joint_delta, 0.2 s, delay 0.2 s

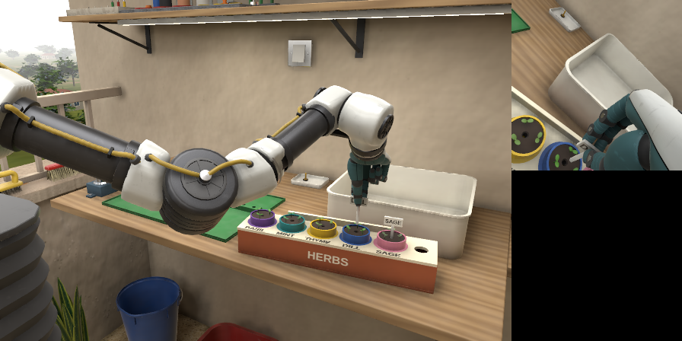R joints 35 55 69 62 -72 -25, 518 -601 159, 7 0 -100, 99 11 7, 0, tips 15 38 124, 24 53 126, 6 52 126, -10 43 56, -22 42 50. Torso joints 402. Base. Camera -280 -753 479, 85 42 -31, 44 -90 -1

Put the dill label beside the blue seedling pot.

R492498500498509499500t500508498i499496499m500495498r500499500l500500500 B500500500
